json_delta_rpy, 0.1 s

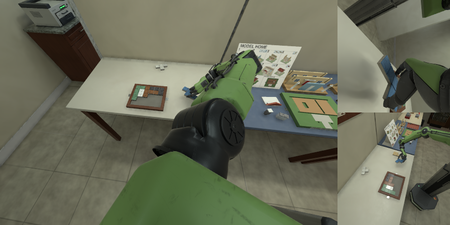R 224 -600 92, 62 3 -79, 6 99 9, 47, tips 16 4 125, 15 88 125, 6 45 63, -10 43 56. Base. Head -59 58. Camera 85 -61 684, 27 -46 -85, -86 -51 0

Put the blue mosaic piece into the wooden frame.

{"arm": {"grip": 0.34}, "base": {"forward": -1.1, "left": 0.0, "turn_left": 1.4}}
